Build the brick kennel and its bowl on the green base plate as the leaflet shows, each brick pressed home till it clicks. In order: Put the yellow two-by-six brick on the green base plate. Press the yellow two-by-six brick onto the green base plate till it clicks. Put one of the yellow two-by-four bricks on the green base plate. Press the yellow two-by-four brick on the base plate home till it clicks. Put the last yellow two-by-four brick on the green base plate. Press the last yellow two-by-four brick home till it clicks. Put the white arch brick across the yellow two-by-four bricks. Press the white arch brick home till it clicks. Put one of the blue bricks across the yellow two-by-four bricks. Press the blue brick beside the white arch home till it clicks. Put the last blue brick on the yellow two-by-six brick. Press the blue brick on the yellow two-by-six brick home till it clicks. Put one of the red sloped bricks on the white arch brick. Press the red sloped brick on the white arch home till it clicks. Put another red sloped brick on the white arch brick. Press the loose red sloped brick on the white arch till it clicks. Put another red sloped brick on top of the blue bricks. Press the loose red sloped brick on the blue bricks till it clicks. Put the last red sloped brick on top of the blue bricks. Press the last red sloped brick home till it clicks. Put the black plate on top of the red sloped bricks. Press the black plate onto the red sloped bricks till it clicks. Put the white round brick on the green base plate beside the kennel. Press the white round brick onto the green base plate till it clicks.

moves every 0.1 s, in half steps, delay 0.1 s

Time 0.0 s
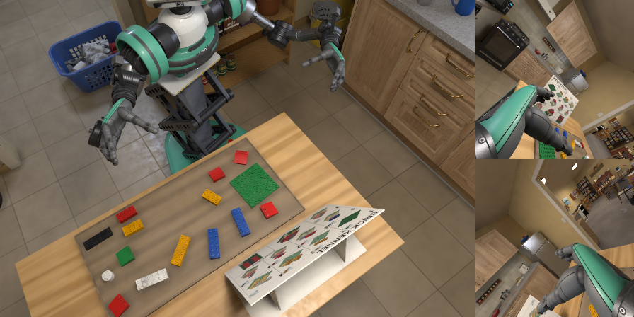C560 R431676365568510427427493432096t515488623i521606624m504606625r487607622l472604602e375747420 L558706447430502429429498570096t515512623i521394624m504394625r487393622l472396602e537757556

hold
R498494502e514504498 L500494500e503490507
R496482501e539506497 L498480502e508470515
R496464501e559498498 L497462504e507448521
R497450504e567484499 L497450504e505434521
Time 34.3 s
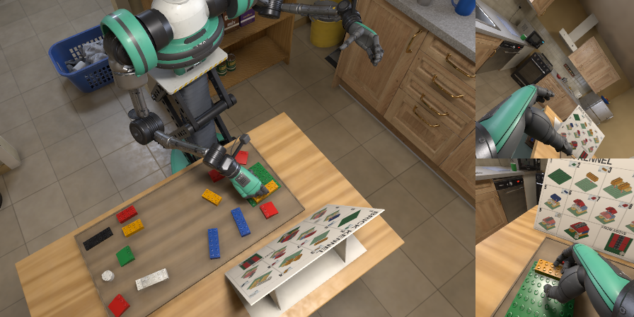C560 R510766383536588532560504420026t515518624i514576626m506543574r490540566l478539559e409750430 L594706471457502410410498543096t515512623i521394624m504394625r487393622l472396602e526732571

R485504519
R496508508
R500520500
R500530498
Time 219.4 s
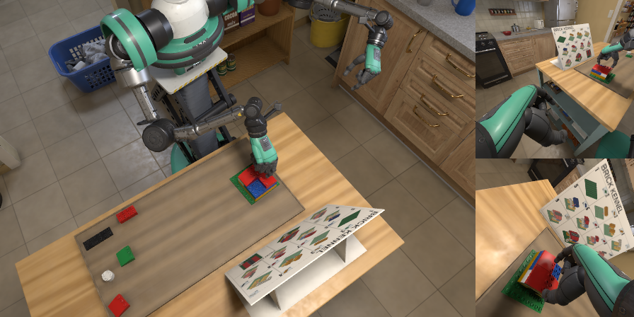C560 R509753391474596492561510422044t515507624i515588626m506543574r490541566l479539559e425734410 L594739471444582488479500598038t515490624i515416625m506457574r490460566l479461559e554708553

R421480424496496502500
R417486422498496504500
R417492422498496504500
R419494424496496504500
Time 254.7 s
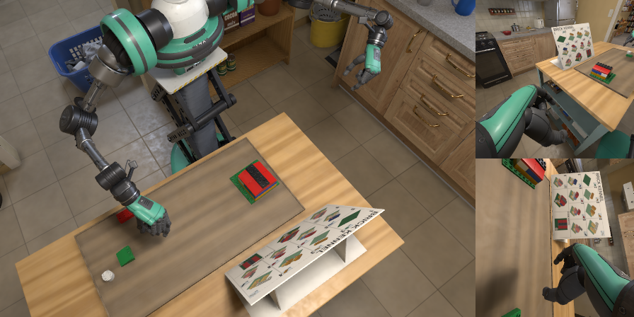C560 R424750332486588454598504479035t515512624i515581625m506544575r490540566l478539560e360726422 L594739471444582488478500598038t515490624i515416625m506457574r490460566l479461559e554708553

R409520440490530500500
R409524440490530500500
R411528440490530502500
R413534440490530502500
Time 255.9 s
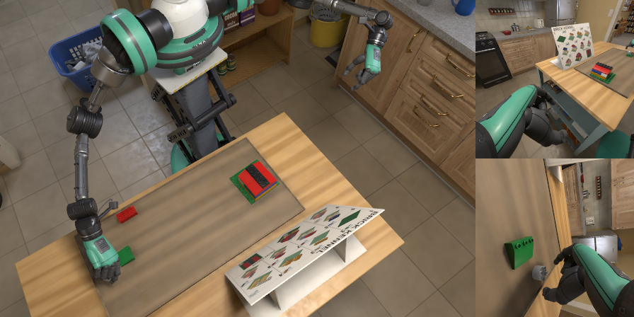C560 R389768309467582453582500443035t515512624i515581625m506544575r490540566l478539560e363730424 L594739471444582488478500598038t515490624i515416625m506457574r490460566l479461559e554708553

hold
R500516502t500503500i500497500
R498532504t500506500i500495500
R498534502i500495500
R500526500t500505500i500495500
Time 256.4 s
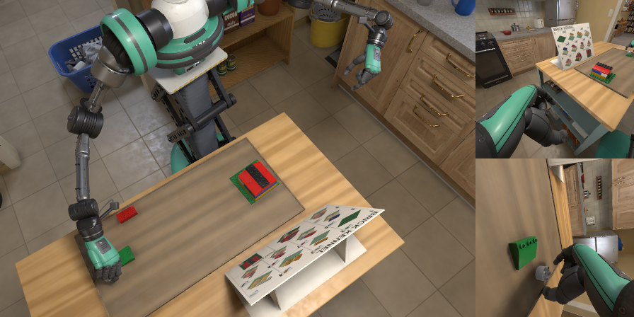C560 R389773309467582453582500443029t515516625i515577625m506544575r490540566l478539560e364732424 L594739471444582488478500598038t515490624i515416625m506457574r490460566l479461559e554708553

R502516500t500504500i500495500
R500510500t500504500i500495500
R500504500t500504500i500495500
Rt500504500i500495500
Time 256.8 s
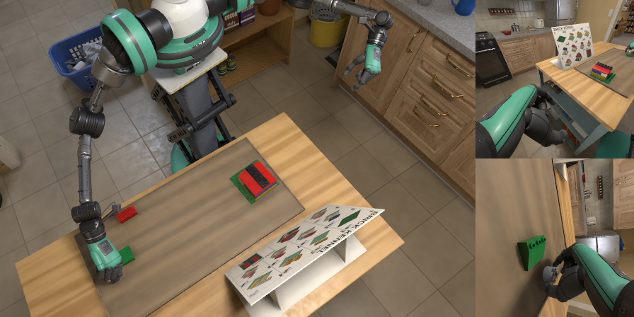C560 R389776309467582453582500443022t515521625i515572625m506544575r490540566l478539560e365732425 L594739471444582488479500598038t515490624i515416625m506457574r490460566l479461559e554708553

Rt500504500i500495500
Rt500505500i500495500
Rt500501500i500499500
R500494500t500507498i501493498m500500499r500500499l501500499
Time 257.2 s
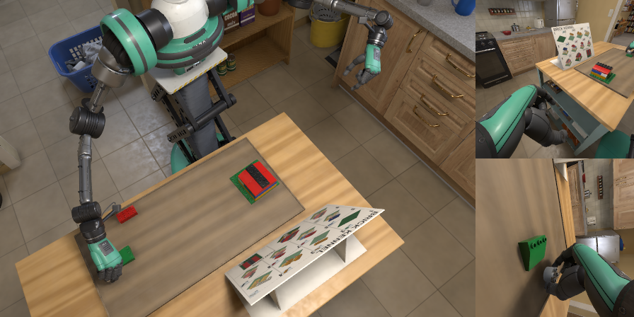C560 R389776309467582453582500443017t515524625i515568626m506544575r490540566l478539560e365732425 L594739471444582488479500598038t515490624i515416625m506457574r490460566l479461559e554708553

R500476500t501515496i502485496m500500497r500500497l501500497
R502450502500498500500t501520494i502480494
R513428515500492500500m500500497r500500497l501500497
R529416529500486500500t502520495i503481494m500500497r500500497l501500497
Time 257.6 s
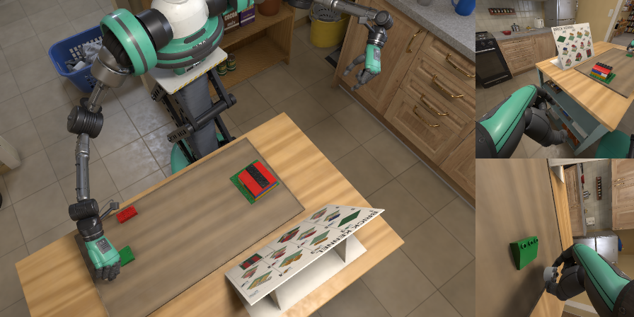C560 R390767310468582452583500445014t515526624i515566625m506544572r490540563l479539557e362730425 L594739470444582488479500598038t515490624i515416625m506457574r490460566l479461559e554708553

R548422546500478500500m500500497
R563438559500470500500m500500497r500500497l500500498
R573454567502466500500m500500497r500500497l500500498
R577464570502464500500
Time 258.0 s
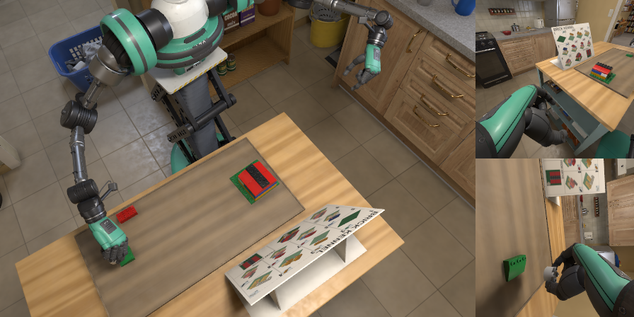C560 R402753321478582447592500461014t515526624i516566625m507544568r490540560l479539554e358728428 L594739471444582488479500598038t515490624i515416625m506457574r490460566l479461559e554708553

R579474572502462500500m500500497r500501497l500501498
R579478574500462500500
R581482576500462500500m500500497l500501498
R583486576502462498500
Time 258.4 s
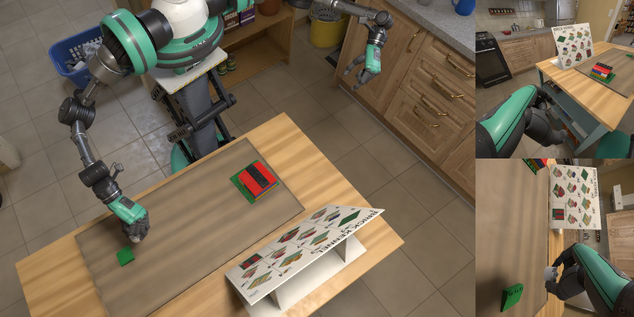C560 R419748336492581442599500487014t515526624i516566625m507544565r490541557l479540552e356728432 L594739471444582488479500598038t515490624i515416625m506457574r490460566l479461559e554708553

R583490574502462498500m500501498r500501499l500501499
R581494574502460500500
R581496574502460500500
R583498574502462500500r499501499e509502488
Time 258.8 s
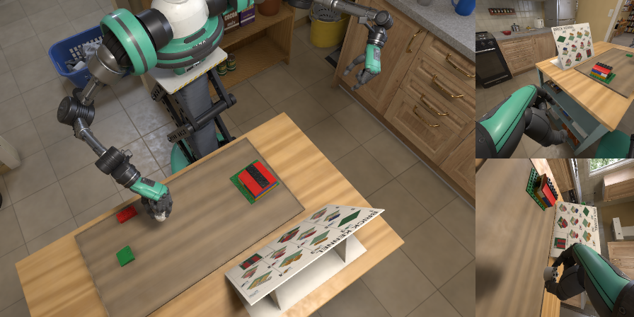C560 R437746351508582443599501514015t515526624i516566625m507545563r490542557l478541551e355727431 L594739471444582488479500598038t515490624i515416625m506457574r490460566l479461559e554708553

R583500572500462498500
R581502572500462498500
R581506572502462500500
R581510572502462500500
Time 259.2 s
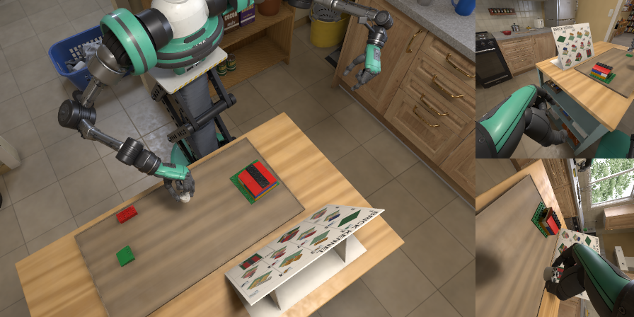C560 R454747367523582447592500540015t515526624i516566625m507545563r490542556l478541551e358727427 L594739471444582488478500598038t515490624i515416625m506457574r490460566l479461559e554708553

R581514572500462500500
R581518570500462498500
R581522570500462498500
R579530568502464498500e551524474
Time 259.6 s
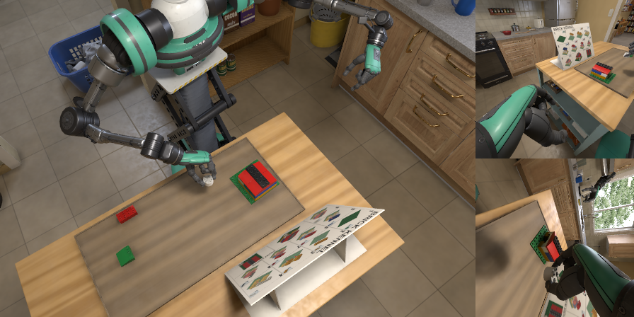C560 R472750382536582455578501563015t515526624i516566625m507545563r489542556l478541551e364727419 L594739471444582488479500598038t515490624i515416625m506457574r490460566l479461559e554708553

R575542563502466500500e557534485
R567554557502468500500
R548566540500478498500
R525572523500488498500
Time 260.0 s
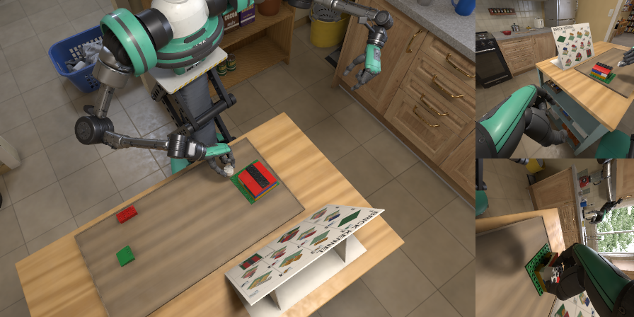C560 R486761394545582464562500578015t515526624i516566625m507545563r489542556l478541551e374734417 L594739471444582488479500598038t515490624i515416625m506457574r490460566l479461559e554708553

R508562508
R502542502
R498520500
R498506500
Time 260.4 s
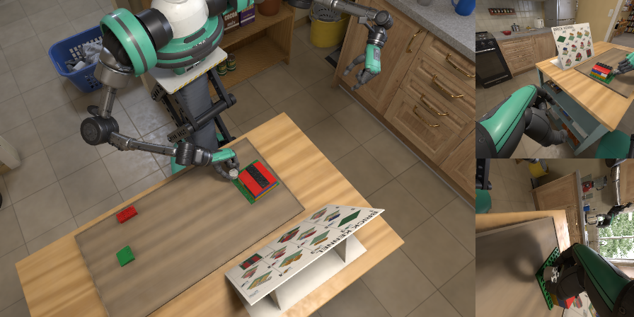C560 R487770395546582465561500579015t515526624i516566625m507545563r489542556l478541551e375736420 L594739471444582488478500598038t515490624i515416625m506457574r490460566l479461559e554708553

hold
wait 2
R504504494502502500500
R508508490502504498500
R508508492502504498500
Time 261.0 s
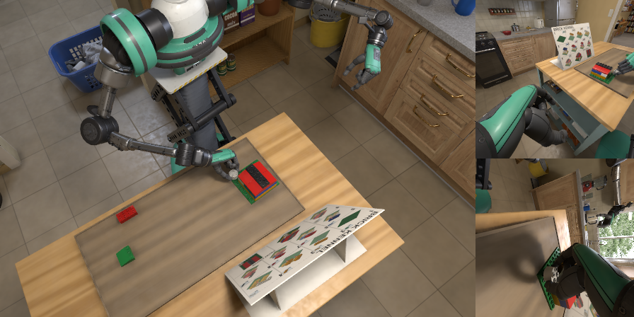C560 R487771394545582465562499579015t515526624i516566625m507545563r489542556l478541551e376736420 L594739471444582488478500598038t515490624i515416625m506457574r490460566l479461559e554708553

R502506496
R500506500
R500506500
R500504500
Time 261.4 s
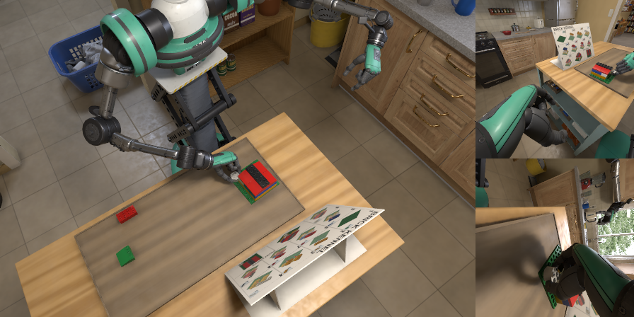C560 R488773394545582465563498578015t515526624i516566625m507545563r489542556l478541551e376737420 L594739471444582488479500598038t515490624i515416625m506457574r490460566l479461559e554708553

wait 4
R500500500t502510498i501490498
Rt500499500i500499500
R500498500i500501500
Rt500499500i500501500
Rt500499500i500502500
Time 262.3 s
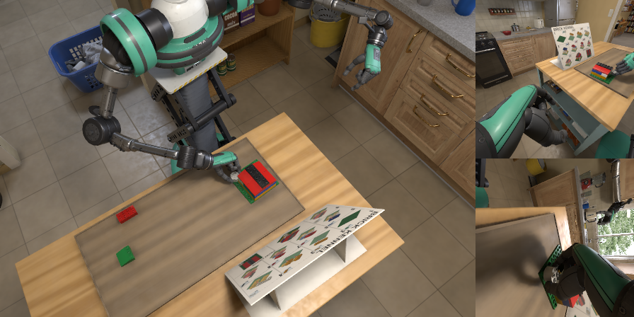C560 R488772394545582465563498578018t515524625i515569626m507545563r489542556l478541551e376737420 L594739471444582488479500598038t515490624i515416625m506457574r490460566l479461559e554708553

R500496500t500498500i500503500
R498478500t500494500i500507500m500499504r500500503l500500502
R496462496t500495500i500505500m500498507r500499504l500499503
R481468481496500504500m500499509r500498507l501498506
R467484466492500508500
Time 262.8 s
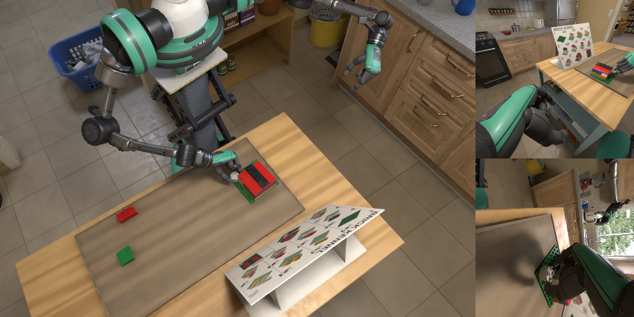C560 R487768393545582465563498578025t515519625i515575626m507543568r490541559l478541553e375735418 L594739471444582488479500598038t515490624i515416625m506457574r490460566l479461559e554708553

R473502471492500506500m500501504r500500504l500500503
R489514487m500500502r500500502l500500502
R498522500m500500502r500500502
R500524502
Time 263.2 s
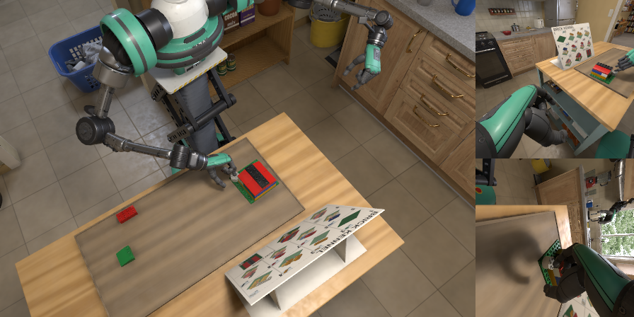C560 R483768388543582462563504578026t515518625i515574626m507543573r490541564l478540558e373733418 L594739471444582488478500598038t515490624i515416625m506457574r490460566l479461559e554708553

R500528502i500501500r500500502l501500501
R498530502i501501500
R498530500
R498530498i502504501
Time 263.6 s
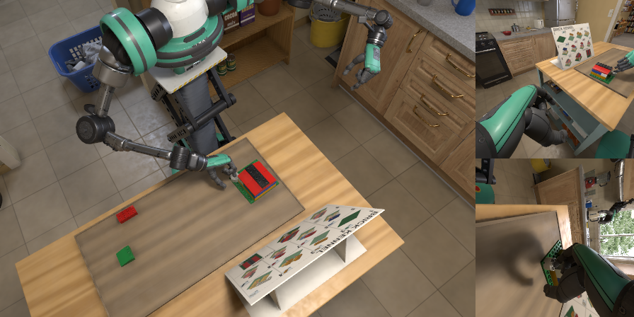C560 R483770389545581461563502578025t515518625i514573624m507543574r490540566l479539559e373734419 L593738471444582488479500598038t515490624i515416625m506457574r490460566l479461559e554708553

hold
Ri502505502
R498518498
R500506498i502506502
